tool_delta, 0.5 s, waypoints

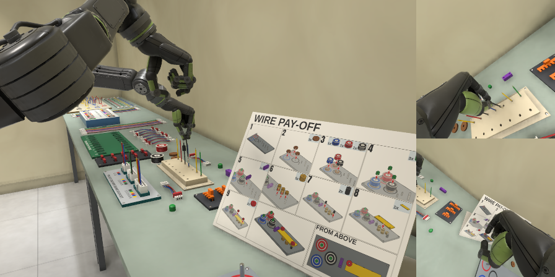R -78 98 745, 0 100 0, 90 0 44, 7, tips 17 31 107, 18 62 108, 7 44 74, -10 40 66, -21 39 60. L -86 275 1149, 8 100 2, -90 8 -42, 0, tips 15 -38 125, 17 -51 126, 6 -44 71, -10 -41 62, -21 -39 57. Base. Camera 424, -1 24 97, 100 5 0

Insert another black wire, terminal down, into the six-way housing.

R501500500500500500501t500500500i500500500m500500499r500500500l500500500 L525653487500500500500t502495499i500503498m500500500r500500500l500500500 B500500500
